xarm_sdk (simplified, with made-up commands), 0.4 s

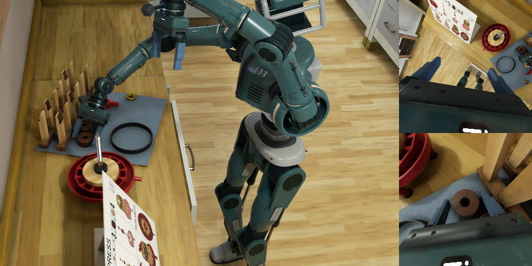R 666 -185 952, 49 52 -70, 73 -68 1, 75. L 459 126 1473, 18 30 -94, 20 -94 -26, 110. Base. Camera 810 1213 2239, -29 -68 -67, -94 34 7
right.set_servo_cartesian([666.3, -185.4, 951.6, 179.3, -45.3, 47.6])
right.set_gripper_position(577)
left.set_servo_cartesian([458.7, 125.7, 1472.6, -164.6, -13.2, 8.3])
left.set_gripper_position(850)
base.move(0.0, 0.0, 0.0)

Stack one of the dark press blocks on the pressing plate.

right.set_servo_cartesian([666.0, -185.0, 949.8, 179.3, -45.0, 47.7])
left.set_servo_cartesian([458.8, 125.7, 1472.4, -164.6, -13.2, 8.3])
